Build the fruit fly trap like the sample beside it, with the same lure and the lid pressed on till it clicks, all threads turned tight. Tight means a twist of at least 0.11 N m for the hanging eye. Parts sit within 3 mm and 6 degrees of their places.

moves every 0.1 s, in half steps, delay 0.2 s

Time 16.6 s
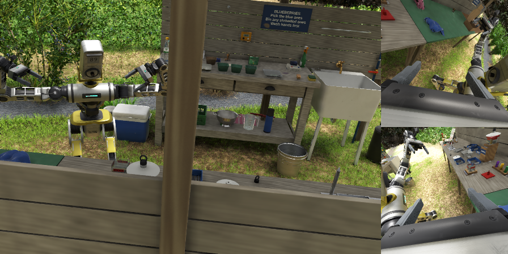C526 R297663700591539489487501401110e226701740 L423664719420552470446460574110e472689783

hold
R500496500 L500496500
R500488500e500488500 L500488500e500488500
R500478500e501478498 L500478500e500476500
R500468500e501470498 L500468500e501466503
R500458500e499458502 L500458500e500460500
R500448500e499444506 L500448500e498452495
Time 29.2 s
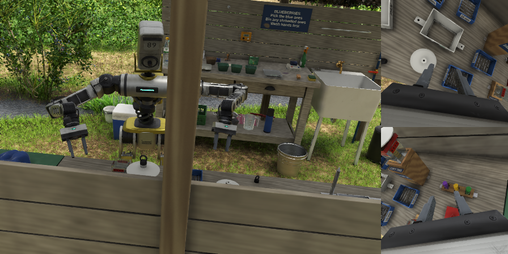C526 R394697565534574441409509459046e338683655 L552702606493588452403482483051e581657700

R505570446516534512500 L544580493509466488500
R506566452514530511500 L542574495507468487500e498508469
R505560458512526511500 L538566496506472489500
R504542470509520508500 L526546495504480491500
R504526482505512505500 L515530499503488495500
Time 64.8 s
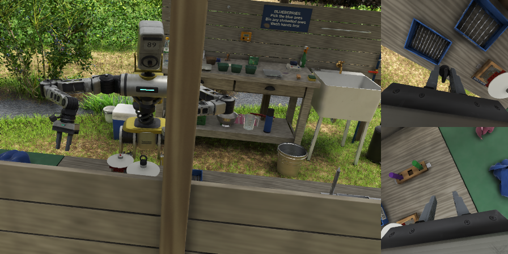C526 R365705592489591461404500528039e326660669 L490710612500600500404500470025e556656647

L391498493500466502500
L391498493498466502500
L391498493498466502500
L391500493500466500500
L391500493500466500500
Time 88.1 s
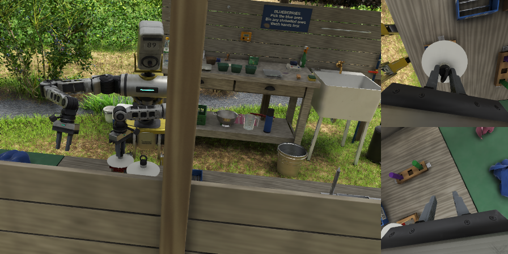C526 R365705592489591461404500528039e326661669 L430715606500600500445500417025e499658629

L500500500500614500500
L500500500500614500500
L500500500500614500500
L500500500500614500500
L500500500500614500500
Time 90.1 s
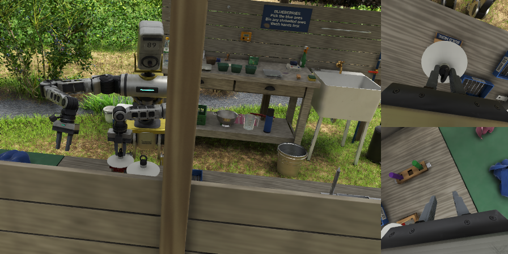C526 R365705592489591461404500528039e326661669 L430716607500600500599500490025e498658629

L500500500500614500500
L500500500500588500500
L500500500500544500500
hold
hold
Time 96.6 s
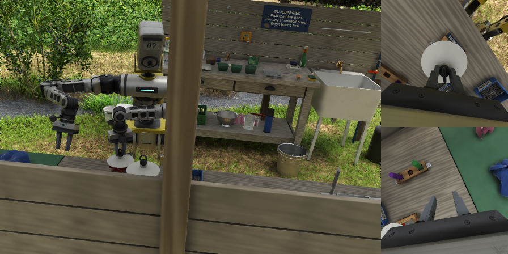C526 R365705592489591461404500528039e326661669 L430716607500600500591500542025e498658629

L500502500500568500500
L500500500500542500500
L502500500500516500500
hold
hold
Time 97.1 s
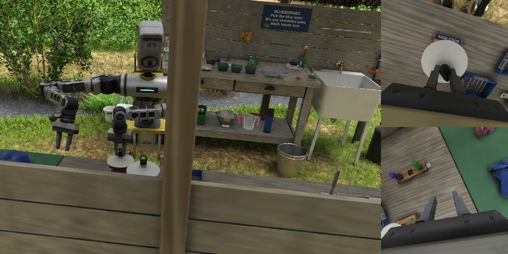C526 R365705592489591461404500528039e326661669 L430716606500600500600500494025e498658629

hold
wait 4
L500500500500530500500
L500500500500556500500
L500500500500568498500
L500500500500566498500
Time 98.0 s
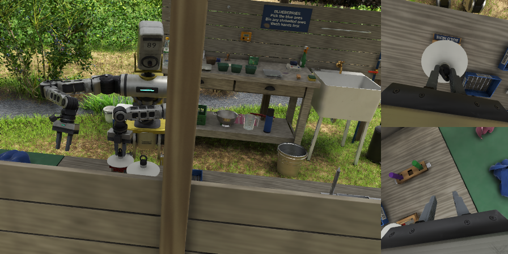C526 R365705592489591461404500528039e326661669 L430716606499600500598501480025e499658629

L502500500500544500500
L502500502
hold
hold
hold
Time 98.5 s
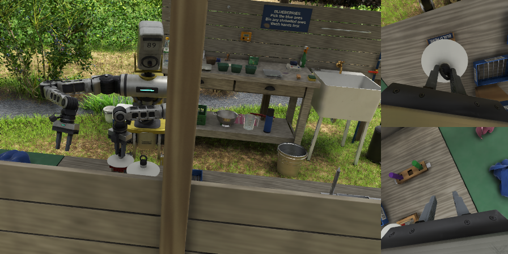C526 R365705592489591461404500528039e326661669 L430716606500600500585500447027e499658629

hold
hold
L502502502
hold
hold
L500500500500500500500
hold
hold
hold
L500500500500502500518
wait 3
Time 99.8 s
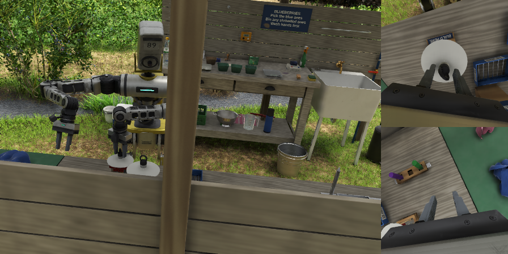C526 R365705592489591461404500528039e326661669 L430716606500600500585500447045e498658629

L500492500
L502474502500504500500
L509452504500504500526
L527430508
L550426515
L579444523
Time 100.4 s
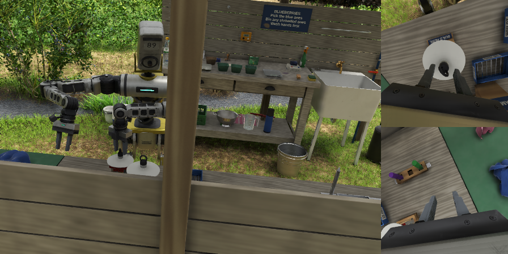C526 R365705592489591461404500528039e326661669 L430710607500600500584500445058e499655629

L596466529
L596476529
L580480525
L556486516
L533492509
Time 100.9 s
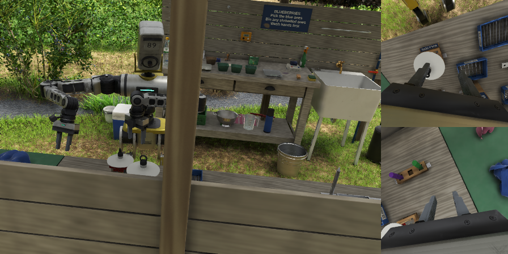C526 R365705592489591461404500528039e326661669 L451697613499600500584500445071e521649630

L513498505
hold
hold
hold
hold
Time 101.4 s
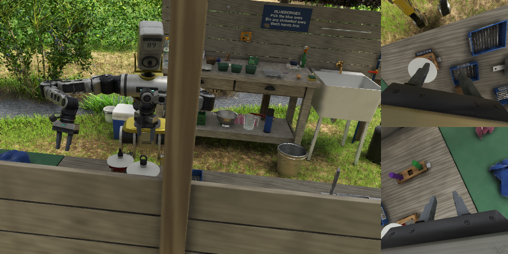C526 R365705592489591461404500528039e326661669 L459695615499600500584500445071e529648632

hold
hold
hold
hold
hold
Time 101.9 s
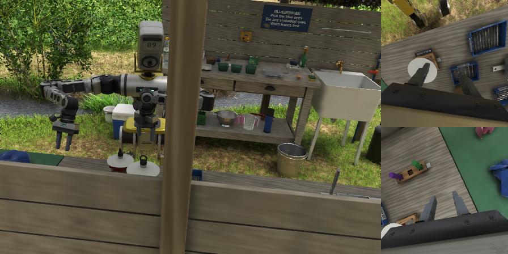C526 R365705592489591461404500528039e326661669 L459695615500600500584500445071e529648632

hold
hold
hold
hold
hold
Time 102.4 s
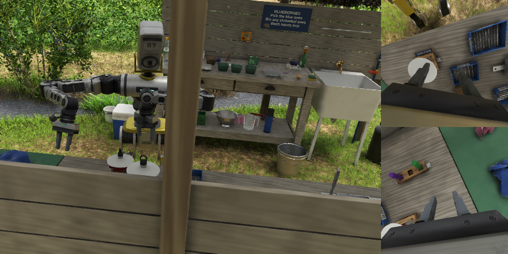C526 R365705592489591461404500528039e326661669 L459695615500600500584500445071e529648632

done
